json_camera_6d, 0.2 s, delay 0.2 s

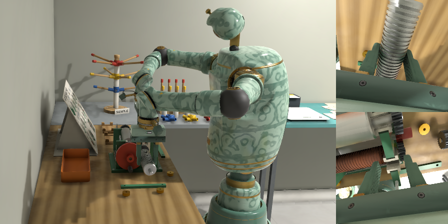R -123 65 2038, -6 97 24, -18 -25 95, 42. L -71 164 1534, -5 97 25, -98 -1 -18, 41. Base. Camera 708, 5 -97 -25
{"right": {"position": [-0.123, 0.065, 2.038], "rotation": [-0.982, -0.010, -0.190, -0.181, -0.250, 0.951], "gripper": 0.042}, "left": {"position": [-0.071, 0.164, 1.534], "rotation": [0.177, 0.255, -0.950, -0.983, -0.006, -0.185], "gripper": 0.041}, "base": [0.000, 0.000, 0.000]}

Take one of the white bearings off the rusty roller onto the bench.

{"right": {"position": [-0.121, 0.087, 2.044], "rotation": [-0.982, -0.012, -0.190, -0.181, -0.249, 0.952], "gripper": 0.042}, "left": {"position": [-0.071, 0.161, 1.534], "rotation": [0.177, 0.256, -0.950, -0.983, -0.008, -0.185], "gripper": 0.027}, "base": [0.000, 0.000, 0.000]}
